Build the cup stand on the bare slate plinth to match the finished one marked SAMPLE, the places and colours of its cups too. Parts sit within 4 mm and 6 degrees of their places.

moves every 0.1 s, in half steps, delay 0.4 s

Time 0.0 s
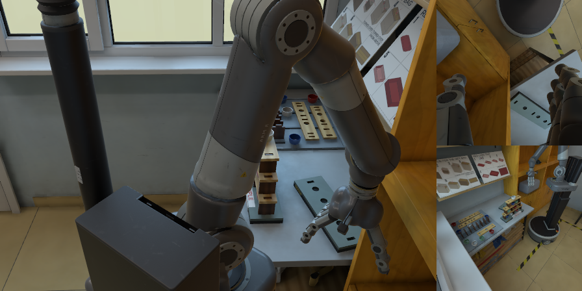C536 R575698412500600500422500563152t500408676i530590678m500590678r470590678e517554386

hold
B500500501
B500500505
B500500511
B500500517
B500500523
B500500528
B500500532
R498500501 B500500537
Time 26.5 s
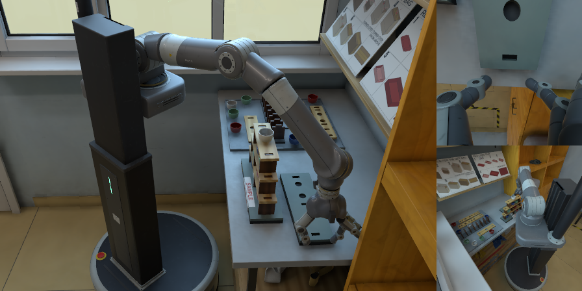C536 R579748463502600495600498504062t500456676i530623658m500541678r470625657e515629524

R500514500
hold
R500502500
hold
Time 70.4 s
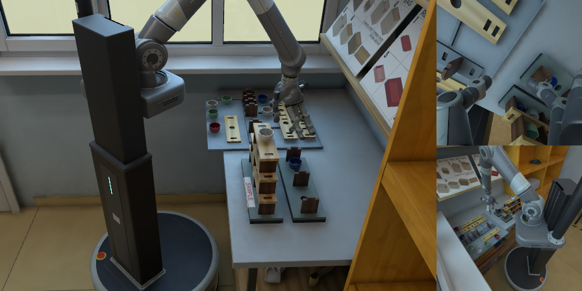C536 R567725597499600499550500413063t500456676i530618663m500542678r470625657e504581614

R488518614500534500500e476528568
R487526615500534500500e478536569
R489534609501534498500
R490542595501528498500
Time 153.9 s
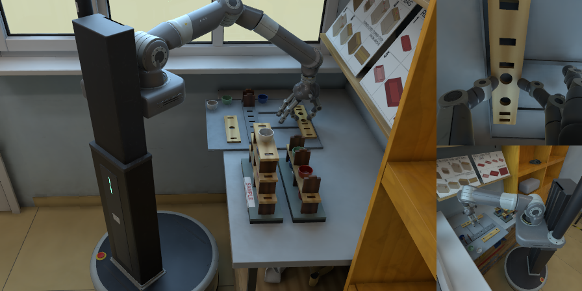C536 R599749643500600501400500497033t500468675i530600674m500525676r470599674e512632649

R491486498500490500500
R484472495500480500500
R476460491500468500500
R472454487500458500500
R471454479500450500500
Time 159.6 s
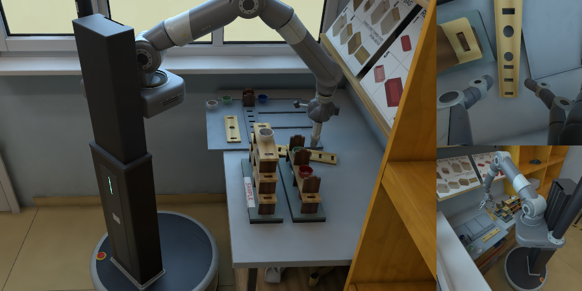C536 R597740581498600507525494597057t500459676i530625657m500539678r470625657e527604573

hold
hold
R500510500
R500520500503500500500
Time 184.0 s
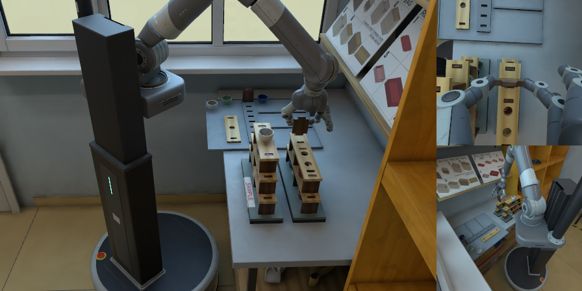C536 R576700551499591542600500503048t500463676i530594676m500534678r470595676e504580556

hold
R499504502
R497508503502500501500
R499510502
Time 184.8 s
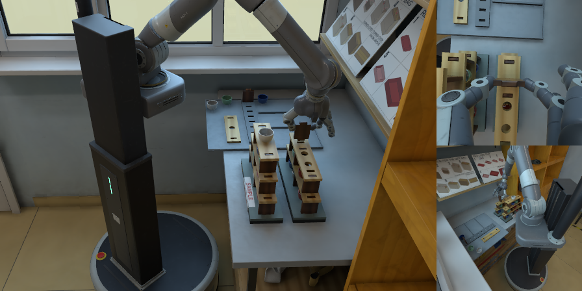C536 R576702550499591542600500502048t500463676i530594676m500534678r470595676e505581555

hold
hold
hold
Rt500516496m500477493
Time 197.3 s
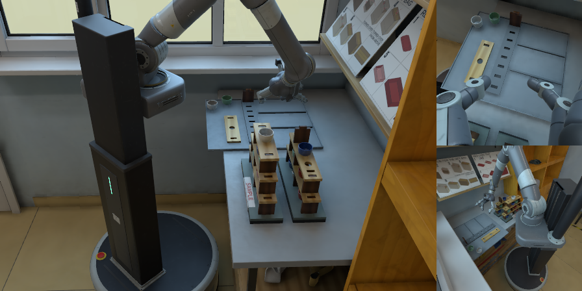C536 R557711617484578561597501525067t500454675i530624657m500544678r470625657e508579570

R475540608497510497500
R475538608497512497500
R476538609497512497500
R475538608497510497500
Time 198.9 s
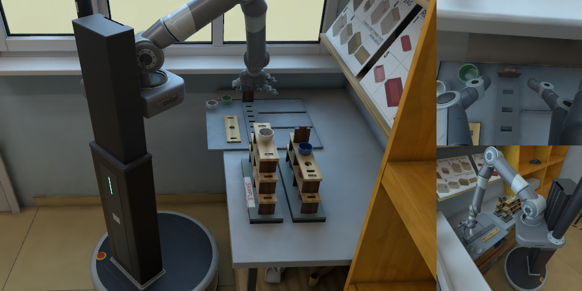C536 R542735681498581558600500503067t500454675i530624657m500544678r470625657e521594595

R501528524
R499524520
R500518513t500505500m500495500
R502510507t500505500m500495500
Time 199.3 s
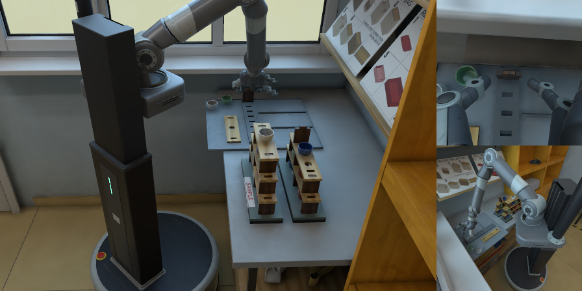C536 R542738684498581558600500503066t500454675i530624657m500544678r470625657e524598596

Rm500495500
Rt500505500m500495500
Rt500499500m500499500
Rt500505499i500498501m500492498r500498502
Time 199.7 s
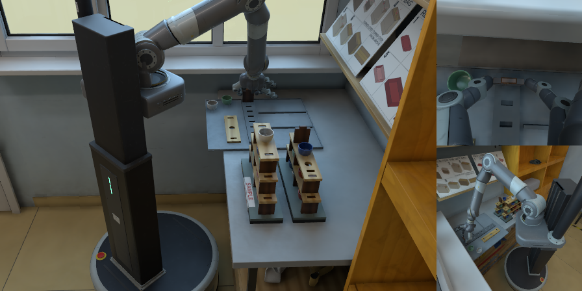C536 R542743687498581558600500503055t500460676i530624657m500538678r470625657e526603597

Rt500511498i500495505m500483496r500493506
Rt500516496i500493506m500476493
R500492497i500492506r500492506
R502478491t500517496i500492506m500476493r500492506
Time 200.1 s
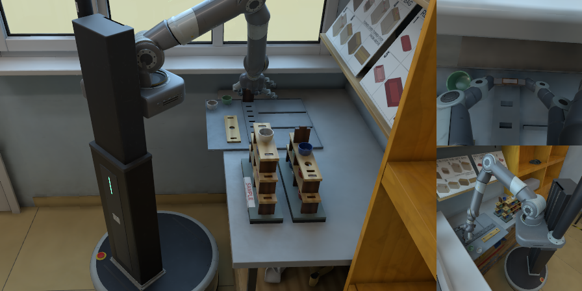C536 R542743687498581558600500503052t500461676i530624658m500536678r470624657e527603597

R504464475i500492506r500492506
R509456451i500492505r500492505
R512450428i500492505r500492505
R516440413i500492505r500492505
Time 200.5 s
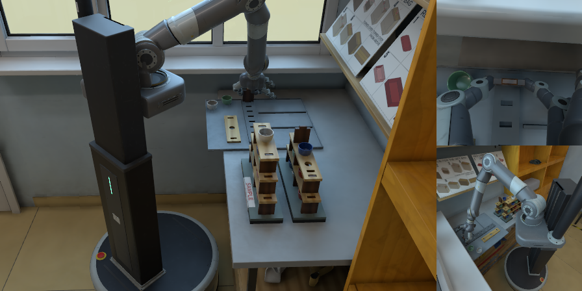C536 R542740687498581558600500503048t500463675i530615665m500534678r470616664e525600597

R518434404i500492505r500492505
R518434401500500500500i500492505r500492505
R519438400
R519440397
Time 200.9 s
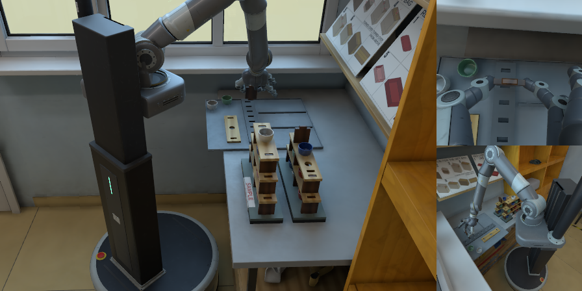C536 R545729672499581559600500503048t500463675i530606671m500534678r470606671e517587591

R520442395i500499500r500499500
R520446393
R521450391
R522452389i500499500r500498500
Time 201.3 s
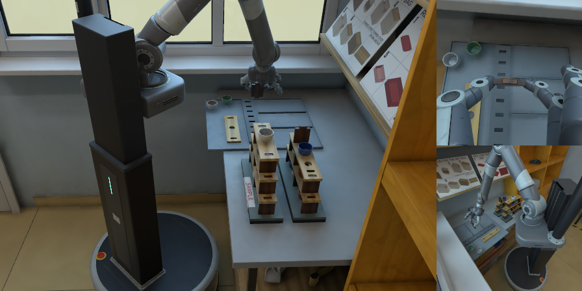C536 R549715649500581559600499502048t500463675i530598675m500534678r470599675e504574583

R522456389500500503500i500498501r500497501
R522460387
R523464385i500498501
R524466384
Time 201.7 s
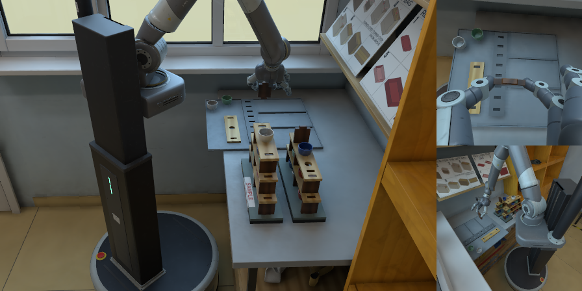C536 R554703625500581559600499502048t500463675i530598675m500534678r470598675e495568576

R524470384
R521472384
R521472384
R523472385
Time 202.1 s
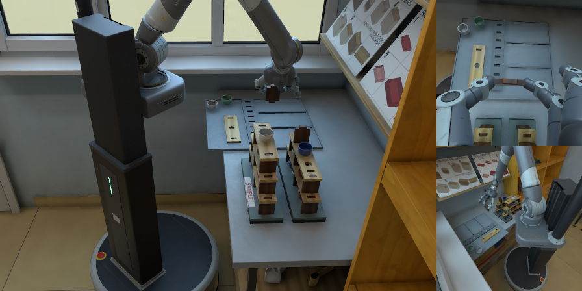C536 R559694600499581559600499502048t500463675i530595676m500534678r470595676e491567568

R523472385
R521474384
R520476385
R521480384
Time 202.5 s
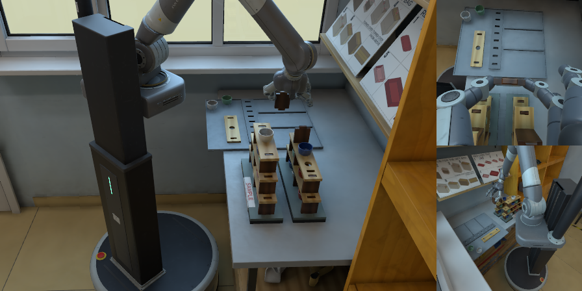C536 R564688574499581559600500502048t500463675i530595676m500534678r470595676e492569560

R524488384
R524502384
R522520387
R521538391
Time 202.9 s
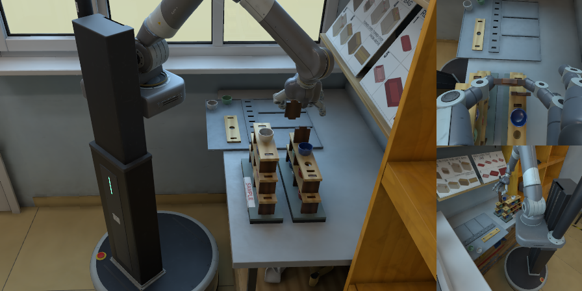C536 R568682548499581559600500502048t500463675i530595676m500534678r470595676e496575550

R518556404
R515570424
R511568448
R508554465
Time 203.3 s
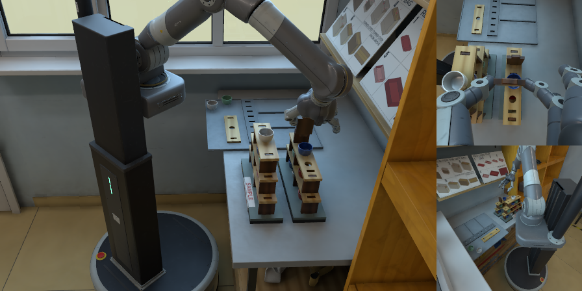C536 R573686522498581559600500502048t500463675i530595676m500534678r470595676e502590536

R505534481
R502514494
hold
hold
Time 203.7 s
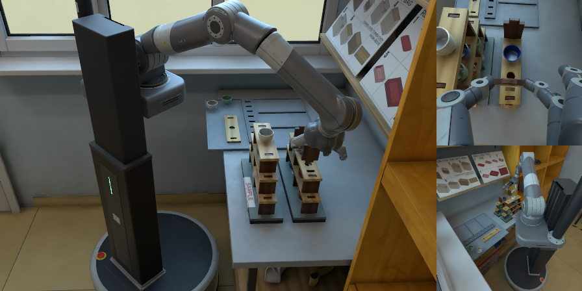C536 R576700509498580559600500502048t500463675i530595676m500534678r470595676e507606527

hold
R502502501
R504506501
R504510501
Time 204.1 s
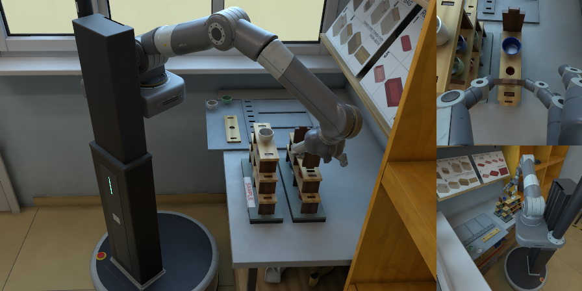C536 R576701508499581559600500502048t500463675i530595676m500534678r470595676e508607527

R503510500
R502510501500500497500
R500510500
R500510500
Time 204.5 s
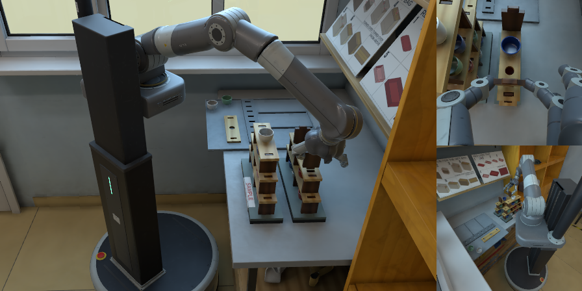C536 R577703508499581559600500502048t500463675i530595676m500534678r470595676e508608526

R500510500
R500510500
hold
hold
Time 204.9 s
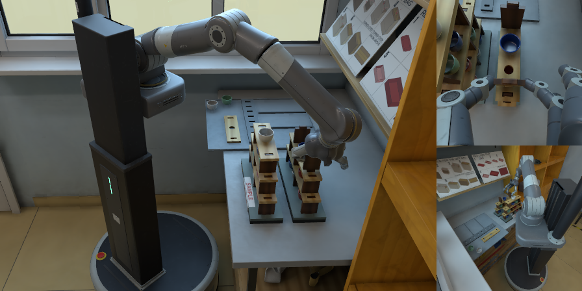C536 R577705508500581559600499502048t500463675i530595676m500534678r470595676e508609526

hold
Rt500513497m500481495
R500500500498500499500t500505499m500493499
Rt500499500m500501500
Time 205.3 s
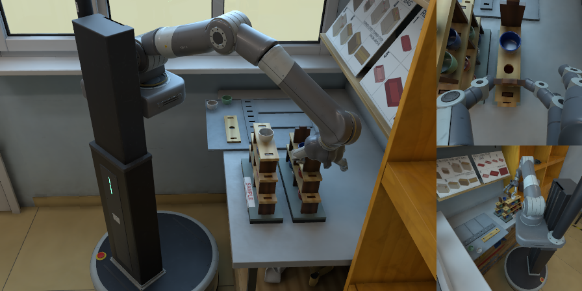C536 R577706508500581559600499502048t500463675i530595676m500534678r470595676e509610526

R499496502t500498500m500502500
R499480504t500497500m500502500
R498458509t500496500m500503500
R492438527500498500500t500491500i500513493m500508500r500513493
R484430549500496500500t500496500i500517491m500504500r500517491
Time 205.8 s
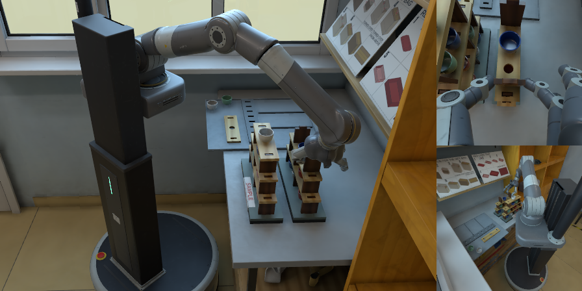C536 R577706508500581558600498502052t500461676i530595676m500537678r470595676e508609526

R478434572499492502500i500519489r500517490
R471446590499490502500i500515490r500516489
R466466603500488503500i500509493r500513490
R465488611502488501500i500506495r500511492
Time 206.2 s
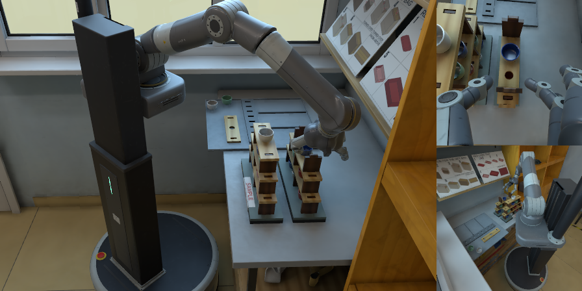C536 R575694514500581558600498503063t500456676i530605672m500542678r470604671e505598531

R467508612502488501500i500505496r500506495
R465522611500488503500i500505496
R465532608500488503500i500505496r500501499
R466536606500488500500i500504497r500501499
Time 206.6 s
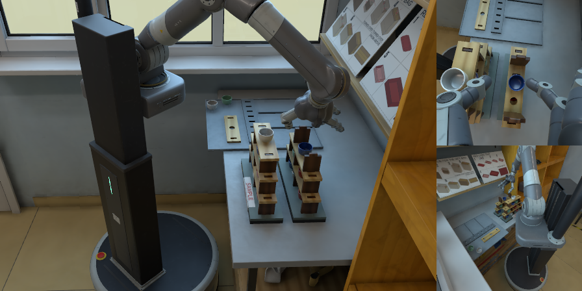C536 R568686536495582557599498511063t500456675i530618663m500542678r470621660e499582543

R466540606500488500500
R466540606500490500500
R467540605500490500500
R467540605500488500500
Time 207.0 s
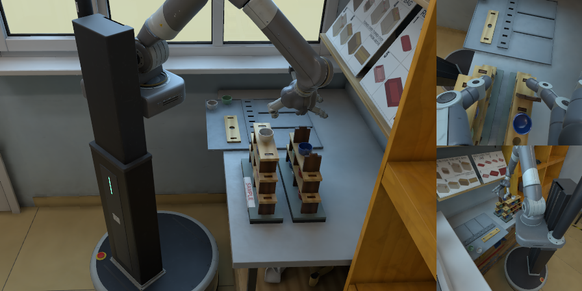C536 R560693560489582557598499520063t500456675i530623659m500542678r470624657e497575553

R467542605500490500500
R466542606500490500500
R466540606500490500500
R467540605500490500500
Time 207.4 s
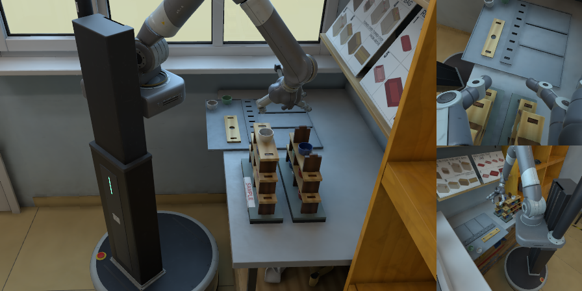C536 R553702584484582555596499529063t500456675i530624658m500542678r470625657e498573561

R467540605498488499500
R467542605498490499500
R466542606500490500500
R467542605500490500500
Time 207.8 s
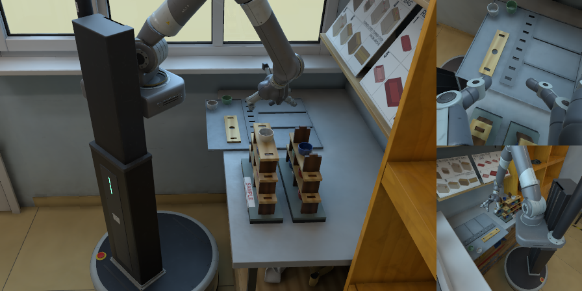C536 R545712608479582554593500536063t500456675i530624658m500542678r470625657e502574569

R466542603500490500500
R467542605500490497500
R469544603500490497500
R467544605501490498500
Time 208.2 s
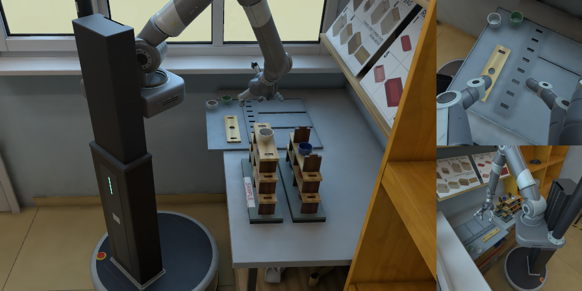C536 R537722631474582551590501544063t500456675i530624658m500542678r470625657e509579578

R467544605501490498500
R469542603498490499500
R470540594498492499500
R474534584501492498500
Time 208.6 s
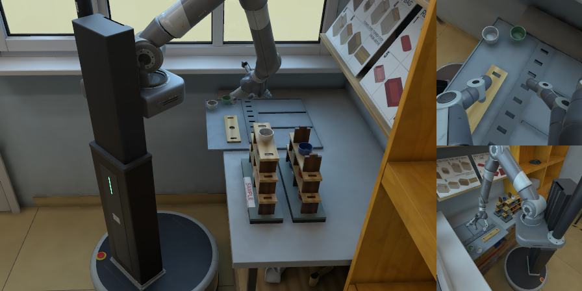C536 R530732655470582549586501551063t500456675i530624658m500542678r470625657e517587590

R480526563501494498500
R486518543501496498500
R492510522
R499502507
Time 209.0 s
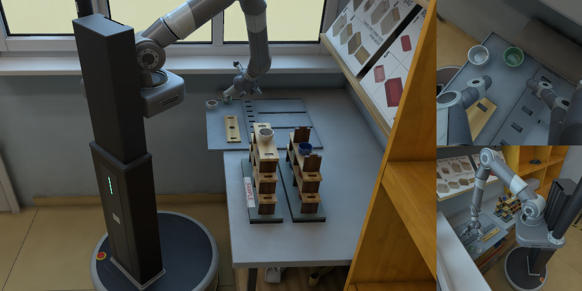C536 R523741676466582546582501558063t500456675i530624658m500542678r470625657e521596605

hold
hold
R492508507
R486516512t500504500m500496500
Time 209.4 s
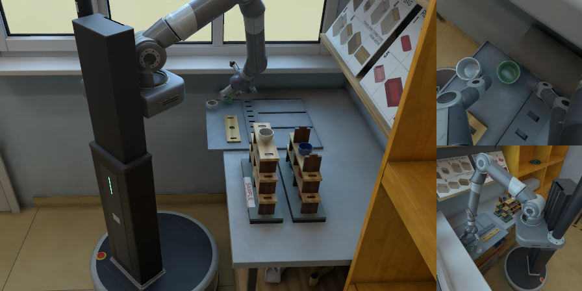C536 R521743682466582546580501559063t500456675i530624658m500542678r470625657e522599609

R485522516t500505500m500495500
R486522514m500495500
R491518511t500505500m500495500
R494514508t500505500m500495500
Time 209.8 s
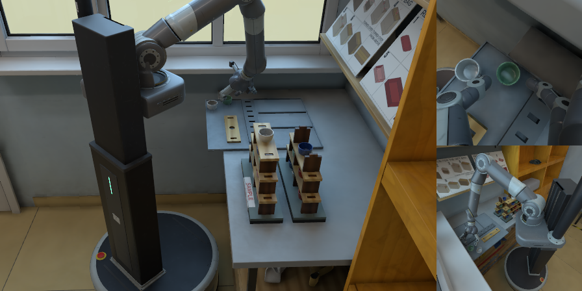C536 R519745683466582546581500559062t500456676i530624658m500541678r470625657e522601610

Rm500495500
Rt500505500m500495500
Rt500505500m500495500
Rm500495500
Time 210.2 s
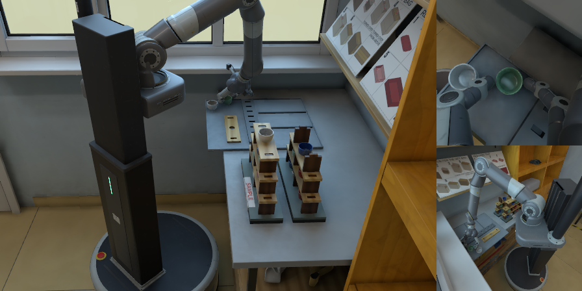C536 R517749686466582546580500559051t500461676i530624658m500535678r470625657e524605612

R500500500t500501500m500498500
Rt500503499i500499500m500493498r500497502
R500498497t500507498i500496504m500487496r500493506
R504486485t500509498i500492507m500484495r500493506
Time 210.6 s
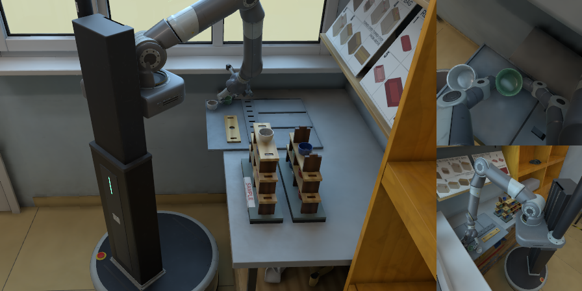C536 R517750686466582546581500559043t500466676i530624658m500531678r470625657e524605612

R512470469500502500500i500492506m500486496r500492506
R518454445500506500500t500510498i500492506m500485496r500492506
R526444426502508501500i500493505r500492506
R530438414502508501500i500492505r500492505
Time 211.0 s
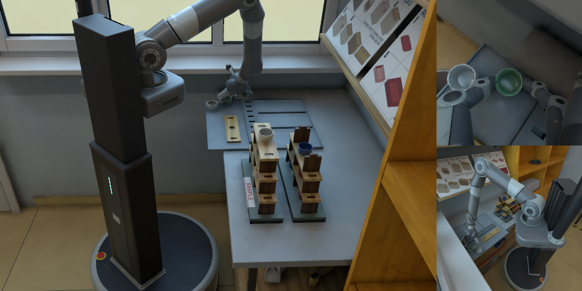C536 R517748685466582546581500559041t500466676i530619662m500530678r470619661e524603611

R531434407500510500500r500492505
R532434403500510500500i500494503r500492505
R533436401499508502500i500494503r500492505
R536440401500508503500i500494503r500492504
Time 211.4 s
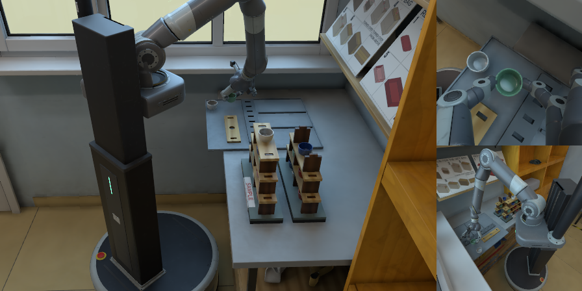C536 R523736670469582548584499554040t500466676i530610669m500530678r470610668e519592598

R537444399500510503500i500494503r500493503
R537446396499510502500i500494503r500495502
R537450394499510502500i500495502r500496502
R537456394500510503500
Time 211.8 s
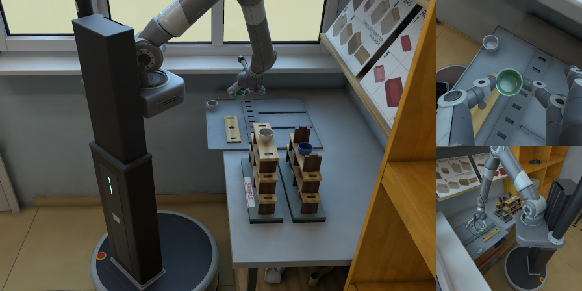C536 R531722648473582551588499548040t500466676i530602673m500530678r470601674e510579584

R538460392500510503500
R541462389499512502500
R541466389499512502500
R541470389500510500500
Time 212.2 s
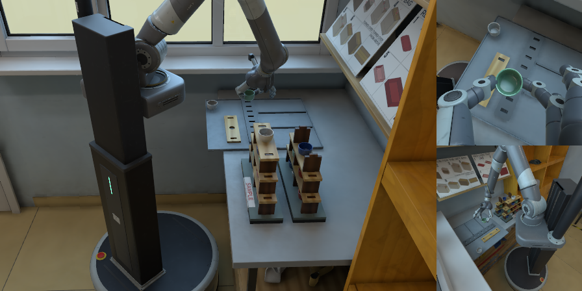C536 R539711625478582553592499540040t500466676i530595676m500530678r470595676e501572574

R541472389500510500500
R539472388499512502500
R539474388499512502500
R539474390500512500500
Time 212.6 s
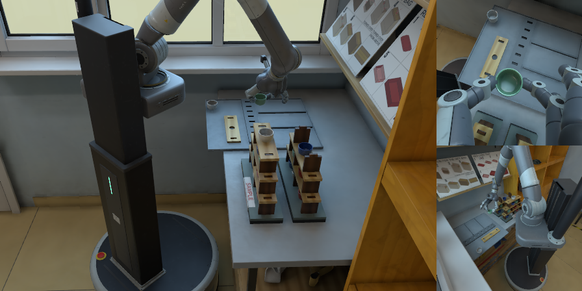C536 R548703600483582555595499532040t500466676i530595676m500530678r470594677e496570566

R541474389500512500500
R539472388500510500500
R538474389500512500500
R539476388500512500500
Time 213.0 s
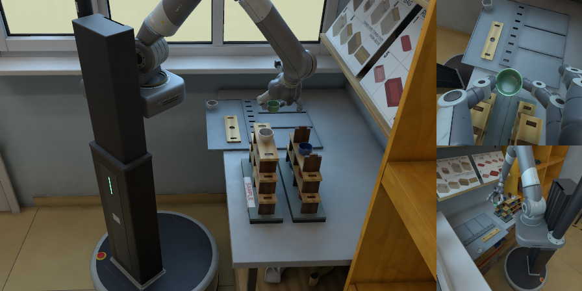C536 R557697575487582556597500522040t500466676i530595676m500530678r470594677e496573558

R541480389500512500500
R541490389500512500500
R538502392500512500500
R532522405500510500500
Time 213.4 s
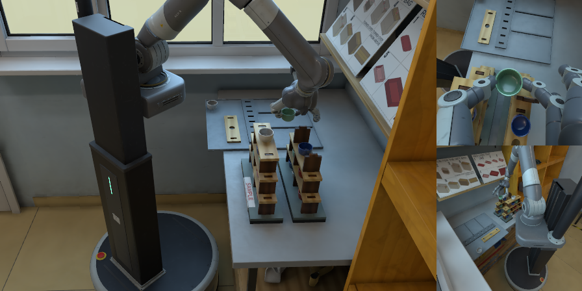C536 R566691549492582557599500514040t500466676i530595676m500530678r470594677e499579549

R527542424500508500500
R520562449500506500500
R512574469498504499500
R506568487
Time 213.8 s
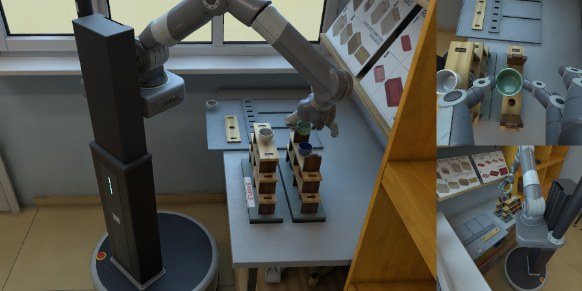C536 R574691526497582558600500505040t500466676i530595676m500530678r470594677e504591537

R501552498
R500528503
hold
hold
